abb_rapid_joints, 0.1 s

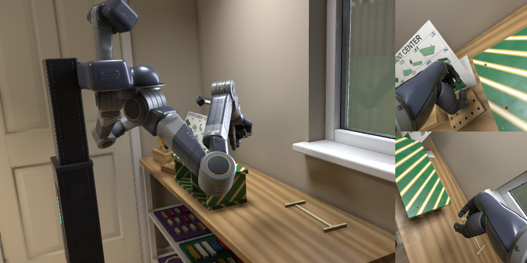R joints 63 58 -62 123 65 -90 13, 417 -177 1031, 1 5 -100, 85 52 3, 7, tips 15 31 125, 15 62 125, 6 44 74, -10 40 66, -21 39 60. L joints 83 50 -76 102 46 -72 11, 478 377 914, 0 -1 -100, -100 -6 0, 8, tips 17 -30 106, 18 -63 107, 6 -44 74, -10 -40 66, -21 -39 60. Torso joints 590. Base. Camera -253 -1188 1330, 45 87 -20, 88 -47 -6
T_ROB_R: MoveAbsJ [62.9,58.0,-62.2,123.4,65.5,-90.0,13.1], vmax, fine, tool0;
T_ROB_R: g_MoveTo 6.9;
T_ROB_R: Set_thumb [14.8,31.1,124.5];
T_ROB_R: Set_index [15.3,62.3,125.2];
T_ROB_R: Set_middle [6.4,43.6,74.1];
T_ROB_R: Set_ring [-10.3,39.9,66.5];
T_ROB_R: Set_little [-21.4,39.0,59.6];
T_ROB_L: MoveAbsJ [83.4,50.2,-75.9,102.3,45.6,-72.3,10.6], vmax, fine, tool0;
T_ROB_L: g_MoveTo 7.9;
T_ROB_L: Set_thumb [17.4,-30.2,106.4];
T_ROB_L: Set_index [18.0,-62.6,107.4];
T_ROB_L: Set_middle [6.3,-43.5,74.4];
T_ROB_L: Set_ring [-10.2,-39.8,65.9];
T_ROB_L: Set_little [-21.4,-39.0,59.6];
Set_torso [589.7];
Set_base [0.0,0.0,0.0];

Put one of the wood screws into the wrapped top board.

T_ROB_R: MoveAbsJ [64.6,59.5,-59.6,123.5,67.2,-92.4,14.2], vmax, fine, tool0;
T_ROB_R: g_MoveTo 7.0;
T_ROB_R: Set_thumb [14.5,31.5,124.0];
T_ROB_R: Set_index [15.9,62.0,125.3];
T_ROB_R: Set_middle [6.3,44.1,74.1];
T_ROB_R: Set_little [-20.5,39.3,58.8];
T_ROB_L: MoveAbsJ [84.9,50.8,-75.9,97.5,51.9,-68.5,-0.7], vmax, fine, tool0;
T_ROB_L: g_MoveTo 8.6;
T_ROB_L: Set_thumb [17.5,-29.6,106.6];
T_ROB_L: Set_index [17.8,-63.3,107.7];
T_ROB_L: Set_middle [6.3,-43.6,75.2];
T_ROB_L: Set_ring [-10.5,-39.9,66.0];
T_ROB_L: Set_little [-21.3,-39.0,60.0];
